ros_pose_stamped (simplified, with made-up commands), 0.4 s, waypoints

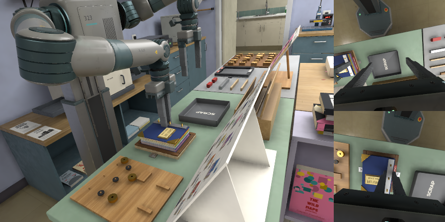R 474 -93 63, 0 0 -100, -4 100 0, 20. L 459 167 191, 0 1 -100, 0 100 1, 121. Camera 891 -651 431, -53 73 -42, 83 54 -11
right_pose: {position: {x: 0.4742, y: -0.0926, z: 0.0627}, orientation: {x: -0.021, y: 1.000, z: 0.002, w: 0.000}}
right_gripper: {position: 0.0196}
left_pose: {position: {x: 0.4590, y: 0.1668, z: 0.1908}, orientation: {x: 0.000, y: -1.000, z: -0.003, w: 0.002}}
left_gripper: {position: 0.1210}

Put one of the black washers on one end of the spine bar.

right_pose: {position: {x: 0.4745, y: -0.0927, z: 0.0694}, orientation: {x: -0.021, y: 1.000, z: 0.002, w: 0.000}}
right_gripper: {position: 0.0339}
